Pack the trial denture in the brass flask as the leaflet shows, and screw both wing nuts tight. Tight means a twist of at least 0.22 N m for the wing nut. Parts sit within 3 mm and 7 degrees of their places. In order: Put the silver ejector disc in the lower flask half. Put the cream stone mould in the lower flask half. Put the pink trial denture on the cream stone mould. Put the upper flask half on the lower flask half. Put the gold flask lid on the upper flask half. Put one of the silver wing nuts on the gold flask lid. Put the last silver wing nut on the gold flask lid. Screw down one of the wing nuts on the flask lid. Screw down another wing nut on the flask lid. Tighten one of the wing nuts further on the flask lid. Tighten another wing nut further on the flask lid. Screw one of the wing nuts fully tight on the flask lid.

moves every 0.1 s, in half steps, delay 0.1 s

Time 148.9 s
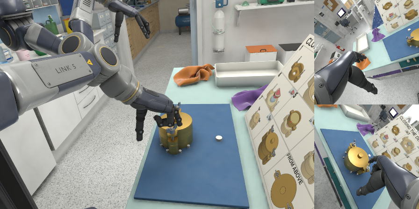C528 R492583370500600500593500537066t515494625i516608621m506544574r490540566l479539559e444519286 L471541466500600500400500493096t515512623i521394624m504394625r487393622l472396602e439537410

R498498482i499491504
R492498483
R488500484
R483500488
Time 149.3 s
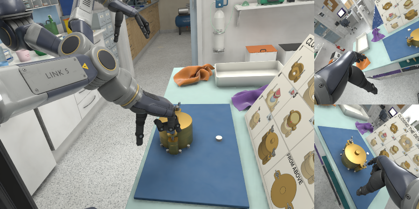C528 R491583366500600500593500537062t515495625i515600625m506544574r490540566l479539559e440519283 L471541466500600500400500493096t515512623i521394624m504394625r487393622l472396602e439537410

R481500493
R478498497
R479498503e496494497
R481498510
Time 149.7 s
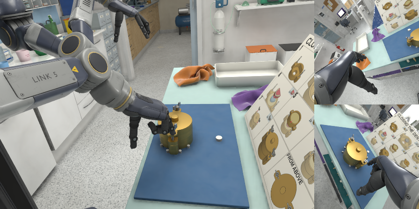C528 R487583364500600500593500537062t515495625i515600625m506544574r490540566l479539559e436519281 L471541466500600500400500493096t515512623i521394624m504394625r487393622l472396602e439537410

R482500516
R483500522i501499501
R489498525i502498501
R492498529
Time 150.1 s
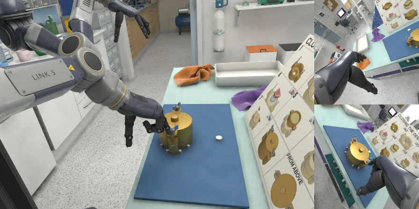C528 R485583367500600500593500536062t515495625i512600625m506544574r490540566l479539559e438519282 L471541466500600500400500493096t515512623i521394624m504394625r487393622l472396602e439537410

R498498528i504499501
R505500527i505501500
R512500520
R517498512i503503499
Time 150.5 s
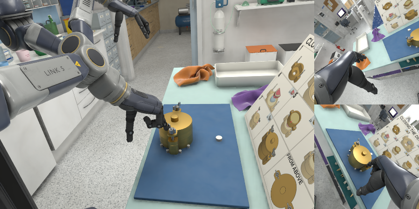C528 R485584372500600500593500536060t515494625i516595627m506544574r490540566l479539559e443520285 L471541466500600500400500493096t515512623i521394624m504394625r487393622l472396602e439537410

R517498506i501507498
R518498500i501510497e505494505
R517498494i500512496
R518498488i499513495
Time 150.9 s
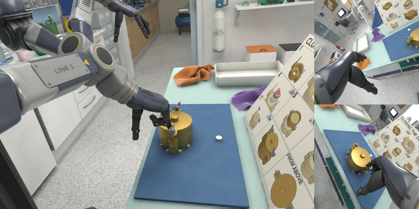C528 R489583372500600500593500537058t515494625i518592628m506544574r490540566l479539559e445520287 L471541466500600500400500493096t515512623i521394624m504394625r487393622l472396602e439537410

R514498484i499513494
R509498479i498513494
R503500476i498511494
R497500475i497507497
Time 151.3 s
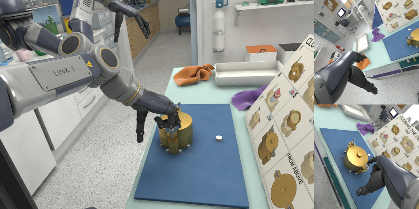C528 R492583369500600500593500537065t515494625i518606622m506544574r490540566l479539559e443519285 L471541466500600500400500493096t515512623i521394624m504394625r487393622l472396602e439537410

R488498480i497500500
R484498486i499493504
R481498491i500490505
R480500497e489494492
